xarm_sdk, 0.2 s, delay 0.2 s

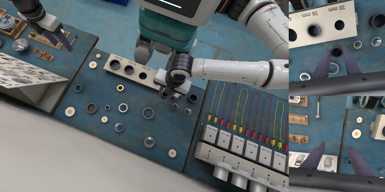R 380 -386 162, 0 0 -100, 0 100 0, 67. L 373 127 91, 1 0 -100, 1 100 0, 34. Base. Camera 600 97 720, -27 -8 -96, -41 91 4
right.set_servo_cartesian([380.1, -385.6, 161.8, 179.9, 0.0, 180.0])
right.set_gripper_position(444)
left.set_servo_cartesian([372.5, 127.1, 91.2, -179.8, 0.9, 179.6])
left.set_gripper_position(225)
base.move(0.0, 0.0, 0.0)

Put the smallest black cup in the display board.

right.set_servo_cartesian([380.2, -385.3, 161.9, 180.0, 0.0, 180.0])
left.set_servo_cartesian([306.4, 145.5, 87.6, -180.0, 0.4, 179.6])
left.set_gripper_position(186)
